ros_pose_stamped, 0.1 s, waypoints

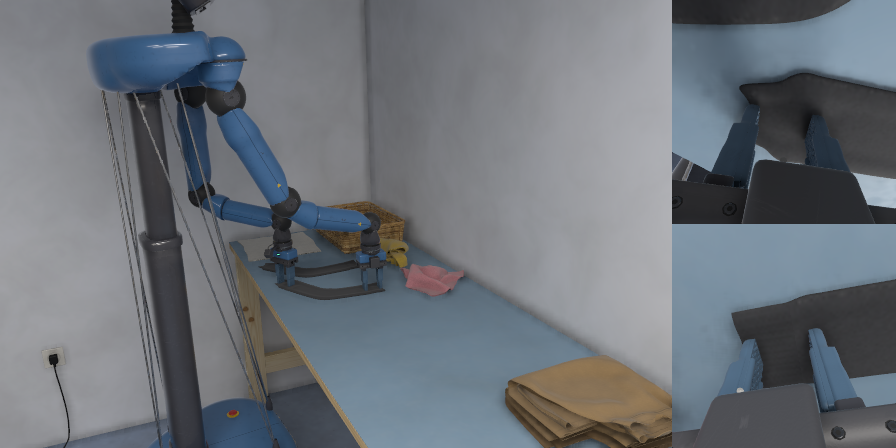R 533 -208 15, 1 0 -100, -98 19 -1, 42. L 293 -2 14, 0 0 -100, 39 -92 0, 42. Base. Camera -389 -1885 788, 41 87 -28, 90 -44 -5
right_pose: {position: {x: 0.5327, y: -0.2085, z: 0.0148}, orientation: {x: -0.636, y: 0.772, z: -0.004, w: 0.003}}
right_gripper: {position: 0.0420}
left_pose: {position: {x: 0.2928, y: -0.0017, z: 0.0144}, orientation: {x: 0.980, y: 0.199, z: 0.001, w: 0.002}}
left_gripper: {position: 0.0417}
base: {forward: 0.0000, left: 0.0000, turn_left: 0.000}

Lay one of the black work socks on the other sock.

right_pose: {position: {x: 0.5321, y: -0.2084, z: 0.0135}, orientation: {x: -0.636, y: 0.772, z: -0.004, w: 0.003}}
left_pose: {position: {x: 0.2930, y: -0.0015, z: 0.0134}, orientation: {x: 0.980, y: 0.197, z: 0.001, w: -0.002}}
base: {forward: -0.0005, left: -0.0001, turn_left: 0.000}
